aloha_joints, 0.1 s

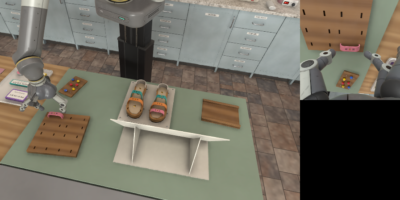R joints -6 59 -10 96 11 32 41, 616 -11 82, 0 0 -100, 44 -90 0, 81, tips 0 -53 175, 30 124 157, 0 51 178, -30 125 157. Torso joints 959. Base. Camera 919 664 847, -59 -30 -75, -51 86 6
[-0.109, 1.026, -0.167, 1.672, 0.184, 0.551, 0.711, 0.53, 0.000, -0.053, 0.175, 0.030, 0.124, 0.157, 0.000, 0.051, 0.178, -0.030, 0.125, 0.157, 0.959, 0.000, 0.000, 0.000]

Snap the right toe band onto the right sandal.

[-0.113, 1.032, -0.167, 1.672, 0.188, 0.539, 0.716, 0.53, 0.000, -0.053, 0.175, 0.030, 0.124, 0.158, 0.000, 0.051, 0.178, -0.030, 0.125, 0.157, 0.959, 0.000, 0.000, 0.000]
